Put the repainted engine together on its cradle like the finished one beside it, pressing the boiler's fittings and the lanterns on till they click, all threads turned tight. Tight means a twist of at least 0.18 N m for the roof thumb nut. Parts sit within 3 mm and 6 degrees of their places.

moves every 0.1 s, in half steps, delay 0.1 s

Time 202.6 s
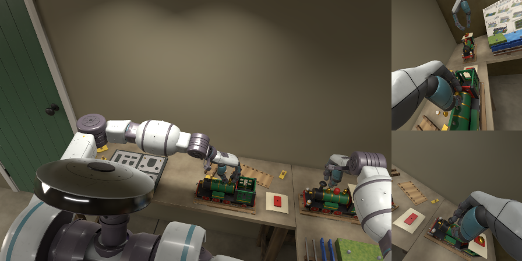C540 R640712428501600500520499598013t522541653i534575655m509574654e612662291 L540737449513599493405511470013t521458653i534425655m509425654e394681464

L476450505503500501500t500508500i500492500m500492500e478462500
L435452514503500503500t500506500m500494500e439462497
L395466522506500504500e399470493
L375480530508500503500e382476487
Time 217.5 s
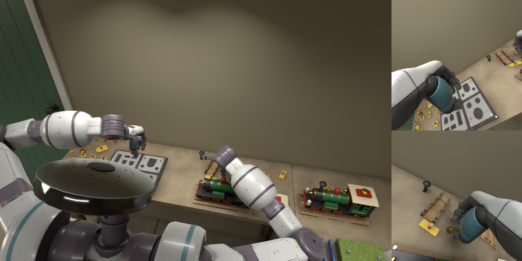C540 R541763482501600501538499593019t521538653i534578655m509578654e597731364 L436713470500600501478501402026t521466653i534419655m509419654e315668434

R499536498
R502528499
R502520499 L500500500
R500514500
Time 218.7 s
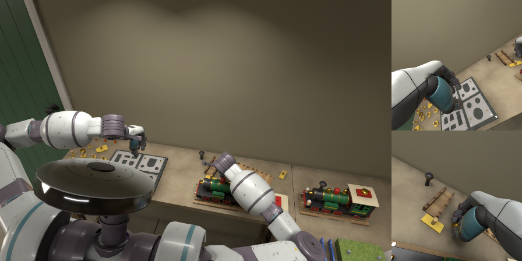C540 R541771482501600501538499593008t522542653i534570655m509572655e596734363 L436713470500600501478501402026t521466653i534419655m509419654e315668434

Rt500499500i500494499m500500499
Rt500504499i499499499m499498499
Rt501508497i499498499m499496498
Ri499499499
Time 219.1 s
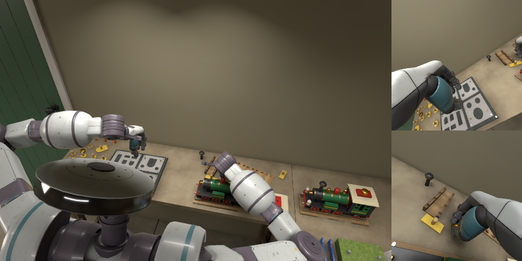C540 R541771482501600501538499593006t521543653i534568655m509571655e596734363 L436713470500600501478501402026t521466653i534419655m509419654e315668434

Rt501508498i499497499
Rm500495498
Ri499496499
hold
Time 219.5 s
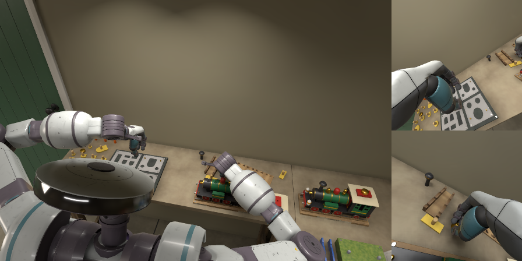C540 R541770482501600501538499593005t522543653i534568655m509571655e596734363 L436713470500600501478501402026t521466653i534419655m509419654e315668434

hold
R500482500
R500460500500498500500
R500428500500494500500
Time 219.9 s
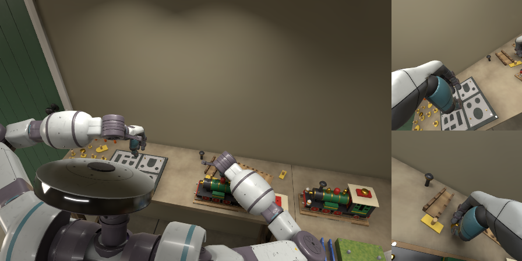C540 R541767482501600501537499593005t522543653i534568655m509570655e596733363 L436713470500600501478501402026t521466653i534419655m509419654e315668434

R499408496500488500500e516460513
R495390491500484500500e519452512
R492384484500482500500t500509498e519450510
R485384471500480500500t500510497i499496498m500494497e517452506
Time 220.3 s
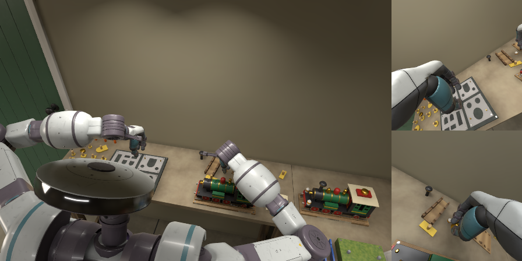C540 R540746480501600501528498596005t521544653i534568655m509570655e600724365 L436713470500600501478501402026t521466653i534419655m509419654e315668434

R477394457498478501500i499495498e519456499
R466420434498478501500t501510497e522466483
R455450414498478501500e522474468
R451484403500482500500
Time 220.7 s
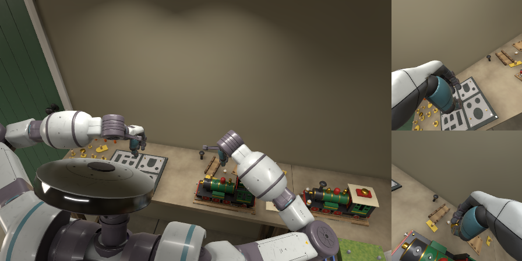C540 R533729467501600501513498599005t521544653i534568655m510570655e604717362 L436714470500600501478501402026t521466653i534419655m509419654e315668434

R453506409498484501500
R466528434498488501500
R480534465
R491530486499498503500
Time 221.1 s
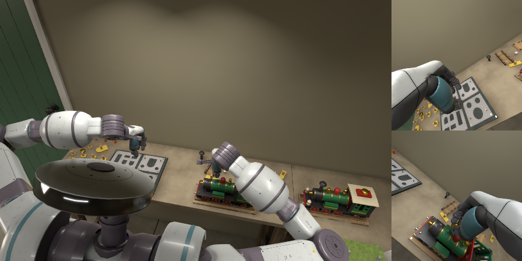C540 R526733453502600502504498600005t521544653i534568655m510570655e607717354 L436713470500600501478501402026t521466653i534419655m509419654e315668434

R496516495
R499506498
hold
hold
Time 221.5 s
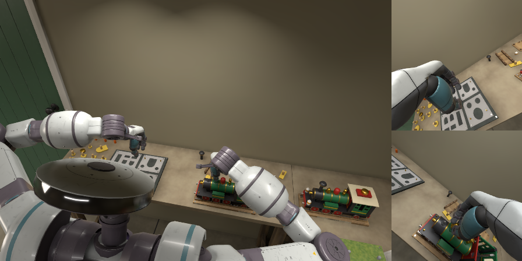C540 R525735453501600502504498600005t521544653i534568655m510570655e607718353 L436713470500600501478501402026t521466653i534419655m509419654e315668434

hold
hold
R499500498504500494500
R498502494511500485500
R497504493513500482500
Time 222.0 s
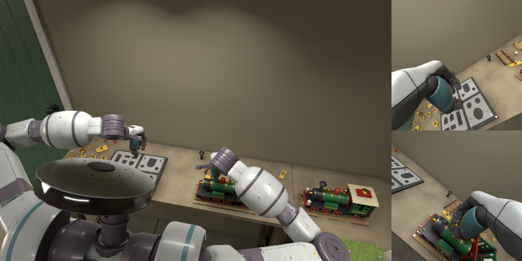C540 R525735453505600505504495600005t521544653i534568655m510570655e607718353 L436713470500600501478501402026t521466653i534419655m509419654e315668434

R498506494
R499506498503498497500
R500508500
R500510500500500500500
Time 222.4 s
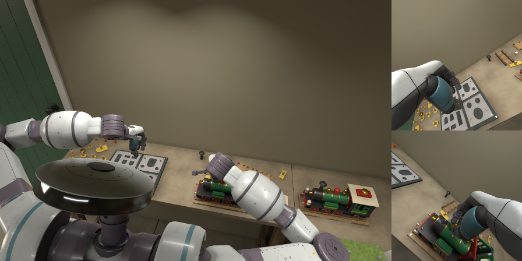C540 R525736452510599509503491600005t521544653i534568655m510570655e606718353 L436713470500600501478501402026t521466653i534419655m509419654e315668434

R500510500
R500510500
R500510500
R500508500
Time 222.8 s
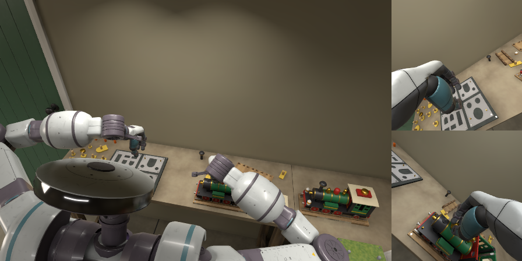C540 R525738452510599508503491600005t521544653i534568655m510570655e606719352 L436713470500600501478501402026t521466653i534419655m509419654e315668434

hold
hold
hold
Rt501505499i500498500m499497499
Rt501500500i500499500m500499500
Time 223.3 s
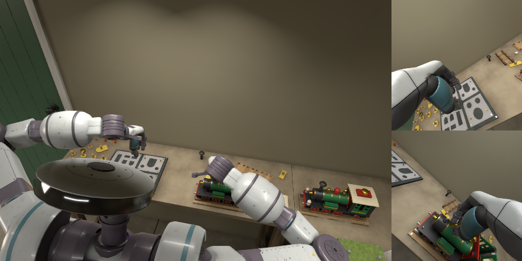C540 R525739452510599508503491600005t521544653i534568655m509570655e606719352 L436713470500600501478501402026t521466653i534419655m509419654e315668434

Rt500499500i500501500m500501500
hold
Rt500499500i500501500m500502500
Ri500501500m500502500
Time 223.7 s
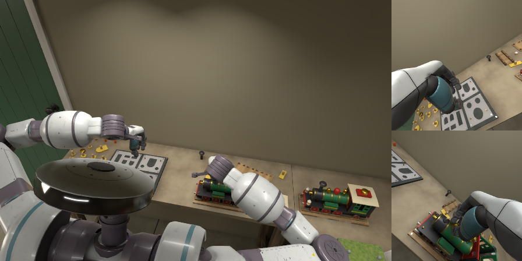C540 R525739452510599508503491600008t522542653i534570655m509572655e606719352 L436713470500600501478501402026t521466653i534419655m509419654e315668434

Rt500496500i500504500m500505500
hold
Rt500498500i500504500
Ri500504500
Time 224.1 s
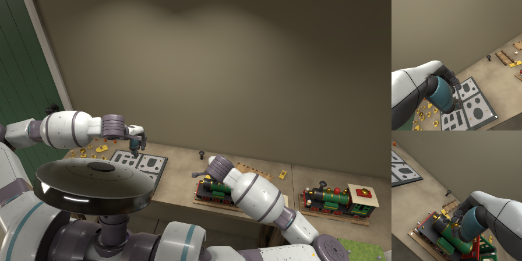C540 R525739452510599508503491600016t521539653i534573655m509576655e606719352 L436713470500600501478501402026t521466653i534419655m509419654e315668434

R500490500t500501500 L512502504500502500500t500502500i500497499m500497500
R500470500 L531506510500508500500t500505500i500494499m500494500
R504440500e505474519 L559514516500520500500
R513414500500502500500e505460526 L586524525500532500500
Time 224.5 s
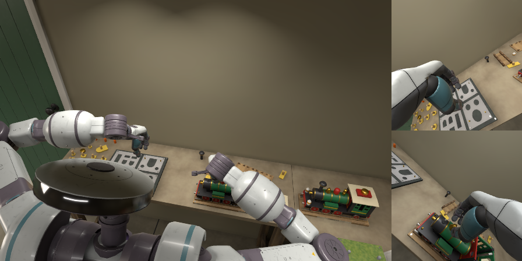C540 R525733452510599508503491600016t521540653i534576655m509577655e607717354 L442715472500600501472501404035t521469653i534414654m509414654e319669437

R530400495498504501500m500499500 L604532533500544500500t501501500
R556400490499504503500 L614534542500554500500e570514549
R584416483497504503500 L615536551499560498500e568520545
R605438478497504503500 L614530560501562497500e572524543
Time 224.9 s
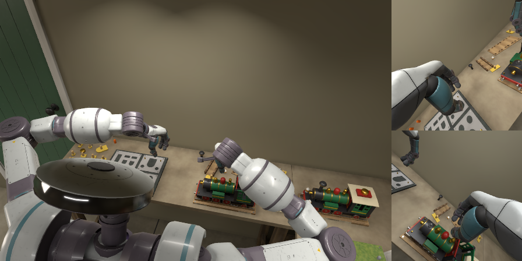C540 R536713450509599507506492600016t521540653i534576655m509576655e611706351 L464721480499600500440499420037t521470653i534413654m509413654e334671448

R619464475497504503500 L609532568501560497500e583528544
R625482474499506503500 L604530578501556497500e584526541
R626492476500506504500 L601528586500544496500e594524539
R626500476500506504500 L595530588500528496500e597526536
